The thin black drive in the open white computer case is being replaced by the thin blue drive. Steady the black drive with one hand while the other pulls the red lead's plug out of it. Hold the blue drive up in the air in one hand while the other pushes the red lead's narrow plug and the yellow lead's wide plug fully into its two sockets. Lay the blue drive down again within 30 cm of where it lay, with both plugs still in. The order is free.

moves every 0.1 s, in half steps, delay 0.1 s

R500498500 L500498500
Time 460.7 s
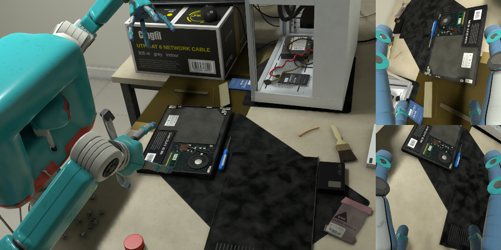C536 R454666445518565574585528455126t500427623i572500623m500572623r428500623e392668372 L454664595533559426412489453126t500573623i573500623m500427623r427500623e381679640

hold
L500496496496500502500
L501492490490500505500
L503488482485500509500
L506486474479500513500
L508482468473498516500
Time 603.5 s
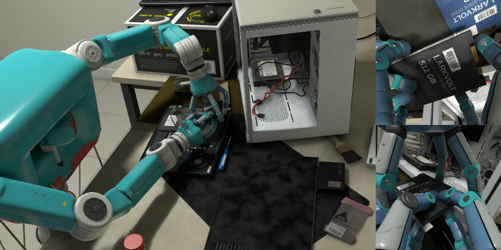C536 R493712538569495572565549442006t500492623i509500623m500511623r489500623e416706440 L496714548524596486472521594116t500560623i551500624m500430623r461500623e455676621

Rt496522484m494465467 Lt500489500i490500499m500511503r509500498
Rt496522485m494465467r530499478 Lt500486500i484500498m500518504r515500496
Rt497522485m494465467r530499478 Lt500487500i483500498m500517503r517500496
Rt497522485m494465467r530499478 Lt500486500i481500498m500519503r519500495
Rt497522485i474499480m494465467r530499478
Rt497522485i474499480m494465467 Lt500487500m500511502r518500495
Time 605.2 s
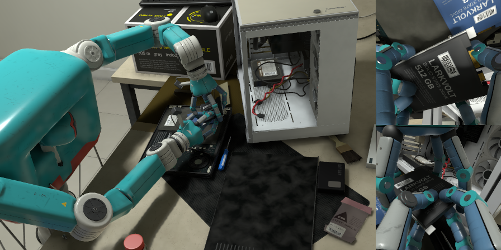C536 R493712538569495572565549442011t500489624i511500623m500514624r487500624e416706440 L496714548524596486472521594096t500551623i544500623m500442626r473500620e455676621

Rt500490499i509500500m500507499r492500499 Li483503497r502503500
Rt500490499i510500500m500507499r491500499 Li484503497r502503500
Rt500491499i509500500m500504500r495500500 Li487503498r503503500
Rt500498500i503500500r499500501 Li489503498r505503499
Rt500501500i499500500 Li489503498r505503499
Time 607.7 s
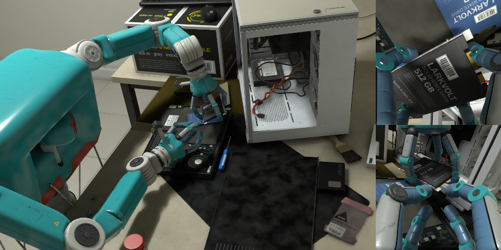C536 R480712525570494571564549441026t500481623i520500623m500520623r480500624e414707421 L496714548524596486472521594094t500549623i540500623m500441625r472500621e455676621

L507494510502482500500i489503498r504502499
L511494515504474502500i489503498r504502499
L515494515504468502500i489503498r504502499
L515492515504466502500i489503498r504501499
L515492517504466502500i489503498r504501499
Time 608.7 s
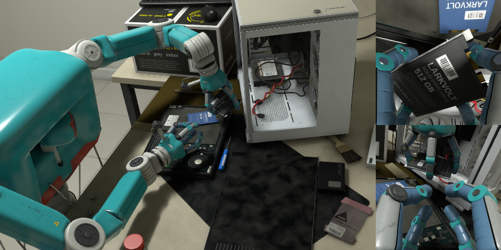C536 R480712525570494571564549441026t500481623i520500623m500520623r480500624e414707421 L505713555525597500428518567094t500549623i540500623m500442625r472500621e459676618

L529500510492468498500i489503498r504501499
L529500510490466499500i489503498r504501499
L531498510490466499500i489503498r504501499
L534500508492468498500i489503498r504501499
L536500506492468498500i489503498r504501499
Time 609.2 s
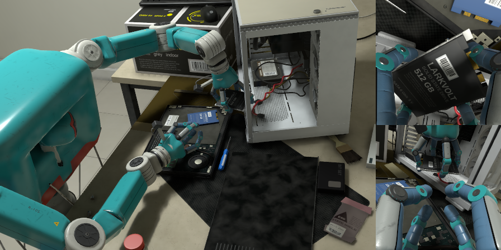C536 R480712525570494571564549441026t500481623i520500623m500520623r480500624e414707421 L514714558525597500411523539094t500549623i540500623m500442625r472500621e460679616

L542502505492466500500i489503498
L548502503490468499500i489503498
L550502503490468499500i489503498
L552502503492468500500i489503498
L558502502494468502500i489503498
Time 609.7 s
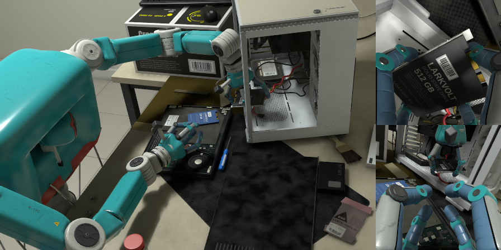C536 R480712525570494571564549441026t500481623i520500623m500520623r480500624e414707421 L527715559525597500404525507094t500549623i540500623m500442625r472500621e464681610

L566504500494468504500i489503498
L570506498494472506500i489503498
L572506498493476510500i489503498
L566508500497480512500i489503498
L554512499499486514500i489503498
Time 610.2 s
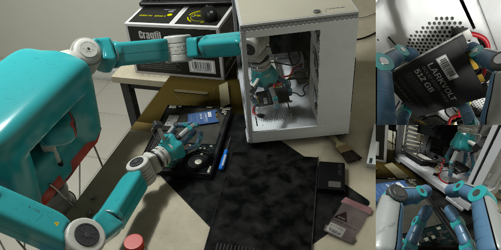C536 R480712525570494571564549441026t500481623i520500623m500520623r480500624e414707421 L545718560519598500404519478094t500549623i540500623m500442625r472500621e473681594

L546512499499490514500i489503498
L534510500499492514500i489503498
L518506501501496510500i489503498
L506500502502500504500i489503498
Li489503498
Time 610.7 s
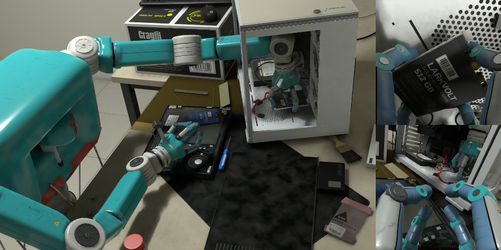C536 R480712525570494571564549441026t500481623i520500623m500520623r480500624e414707421 L555722559506600500405505469094t500549623i540500623m500442625r472500621e481671571

Li489503498
Li489503498
L498500500500498500500i489503498
L498504500500498504500i489503498
L498506502500500506500i489503498
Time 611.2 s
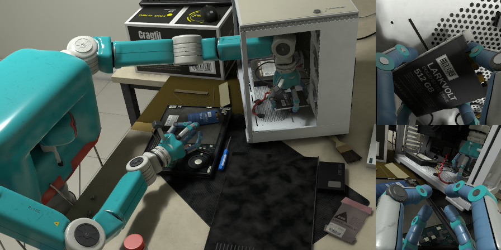C536 R480712525570494571564549441026t500481623i520500623m500520623r480500624e414707421 L555723559504600501405504469094t500549623i540500623m500442625r472500621e481670569

L496500500i489503498
L496498502i489503498
Li489503498
Li489503498
Lt500494501i490502499m501509502r503500500
Lt500497500i495501499m500504501r501500500
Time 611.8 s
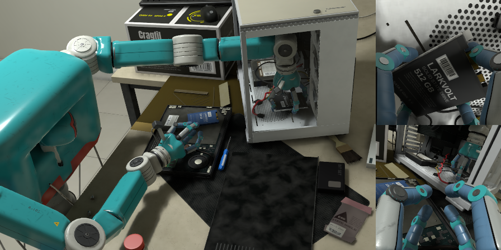C536 R480712525570494571564549441026t500481623i520500623m500520623r480500624e414707421 L555724559502600500405502469096t500550623i541500623m500441626r471500622e482668565

Lt500501500i501500500m500499500r499500500
Lt500502500i502500500m500499500r499500500
Lt500503500i503500500m500498501r498500500
Lt500503500i503500500m500497501r497500500
Lt500509500i516500500m500493500r483500501
Lt500516500i525500499m500492498r466500501
Lt500511500i521500500m500493498r467500501
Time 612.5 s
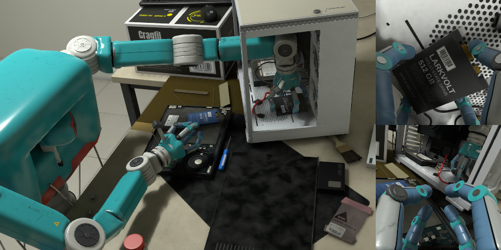C536 R480712525570494571564549441026t500481623i520500623m500520623r480500624e414707421 L555724559502600500405502469106t500555623i546500624m500436626r466500622e482668565

Lt500507499i512500499m500495498
Lt500502500
Lm500497499
Lt500500501m500496498
Lt500499500
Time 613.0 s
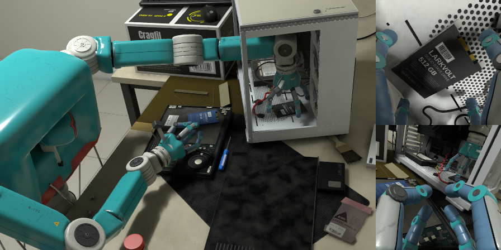C536 R480712525570494571564549441026t500481623i520500623m500520623r480500624e414707421 L555724559502600500405502469124t500567623i567500623m500430624r434500624e482668565

Lm500496498
Lm500495498
hold
Lm500494498
L500496500500500500500
Lm500493497
hold
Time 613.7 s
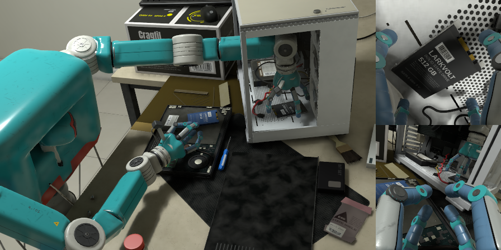C536 R480712525570494571564549441026t500481623i520500623m500520623r480500624e414707421 L555724559502600500405502469124t500566623i567500623m500430624r434500624e482667564

hold
Lm500492496
hold
Lm500491496
hold
Lm500490496
hold
Lm500490495
hold
Lm500489495
Lt500499500i499500500m500493496r501500500
L500492500m500502499
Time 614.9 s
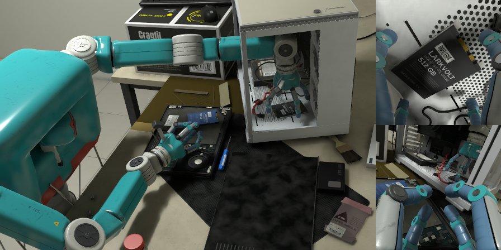C536 R480712525570494571564549441026t500481623i520500623m500520623r480500624e414707421 L555724559502600500405502469124t500566623i567500623m500429624r434500624e482667564

L494484500498502494500i499500500m500503499
L484478499499502490500m500504500
L478480503501502490500t500497501i494500501m500505502r505500501
L482478497500502492500t500501500i499500500m500500501r499500500
L484478499498502492500t500501500i501500500m500501500
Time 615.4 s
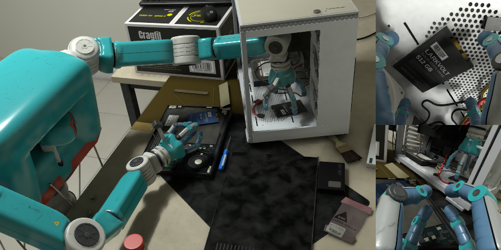C536 R480712525570494571564549441026t500481623i520500623m500520623r480500624e414707421 L552720559508600501405508470117t500564624i564500624m500434624r436500624e479675578

L474478502499506490500r498500499
L454480501501510486500r499500499e471520576
L442480502501514482500
L434482504503522484500
L428488504505530488500
